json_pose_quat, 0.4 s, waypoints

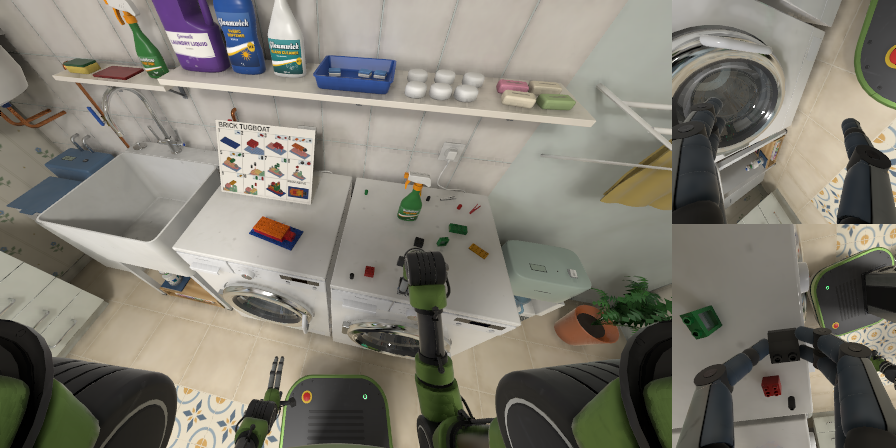R 415 -214 909, -1 0 -100, -96 29 1, 25, tips 0 -22 144, 12 20 146, -12 21 146. L 202 220 512, 72 0 -69, -69 0 -72, 126, tips 0 75 145, 12 -74 147, -12 -74 147. Base. Head 0 52. Camera 106 0 1595, 62 0 -78, 0 -100 0
{"right": {"position": [0.415, -0.214, 0.909], "rotation": [0.003, 0.595, -0.804, -0.003], "gripper": 0.025, "thumb": [0.000, -0.022, 0.144], "index": [0.012, 0.020, 0.146], "middle": [-0.012, 0.021, 0.146]}, "left": {"position": [0.202, 0.220, 0.512], "rotation": [0.277, -0.650, 0.651, -0.276], "gripper": 0.126, "thumb": [0.000, 0.075, 0.145], "index": [0.012, -0.074, 0.147], "middle": [-0.012, -0.074, 0.147]}, "base": [0.000, 0.000, 0.000], "head": [0.001, 0.899]}

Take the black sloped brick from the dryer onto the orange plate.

{"right": {"position": [0.477, -0.098, 0.922], "rotation": [0.007, 0.582, -0.813, -0.005], "gripper": 0.010, "thumb": [0.000, 0.004, 0.132], "index": [0.012, -0.002, 0.137], "middle": [-0.012, -0.001, 0.138]}}
